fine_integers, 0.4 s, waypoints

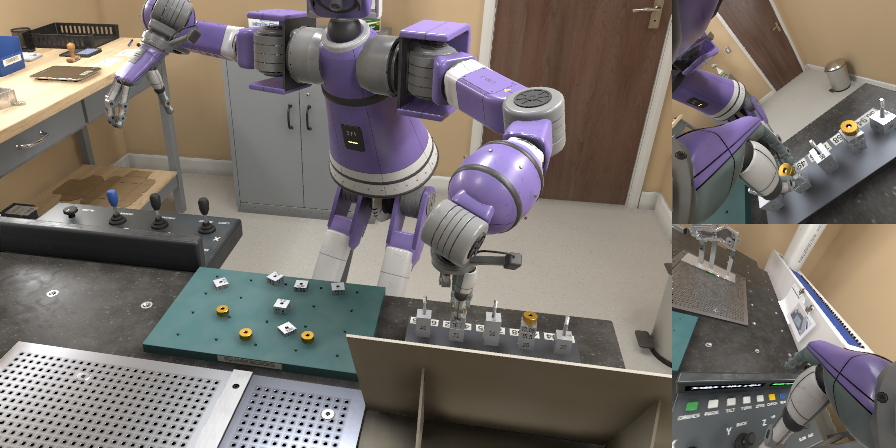R 350 -333 272, 0 0 -100, 95 -30 0, 96, tips 15 -12 123, 21 106 124, 4 106 125, -13 107 122. L 424 404 89, 0 0 -100, 96 27 0, 13, tips 15 -32 124, 24 -60 126, 6 -60 125, -10 -43 56. Camera 1225 640 695, -76 -44 -48, -50 87 -1
35015,-33267,27228,25286,18611,53,9600,1496,-1203,12307,2111,10565,12424,396,10633,12532,-1253,10669,12162,42386,40352,8949,-18960,-25007,-6,1316,1480,-3180,12398,2439,-5961,12583,596,-6032,12513,-990,-4294,5601

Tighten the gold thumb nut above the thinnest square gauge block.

35042,-33244,27229,25285,18613,49,9600,1492,-1200,12307,2112,10562,12425,393,10631,12533,-1256,10666,12164,42510,40386,9173,-17614,-25965,16,1783,1489,-2861,12413,2470,-6235,12634,597,-6293,12564,-990,-4189,5655
